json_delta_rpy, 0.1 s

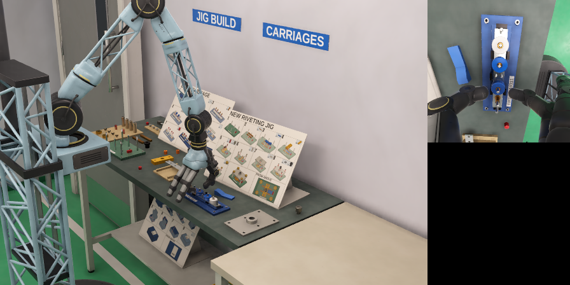R 457 -282 45, 1 0 -100, -100 3 -1, 37, tips 0 -31 158, 30 117 163, 0 29 160, -30 117 163. Base. Camera -753 -1840 1011, 59 72 -36, 77 -64 0

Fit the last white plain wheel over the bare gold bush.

{"arm": {"position": {"x": 0.8, "y": 5.6, "z": 6.4}, "rotation": {"roll": -0.4, "pitch": 0.3, "yaw": 5.0}, "grip": 0.25, "index": {"index_x": 0.0, "index_y": 1.1, "index_z": -0.7}}}
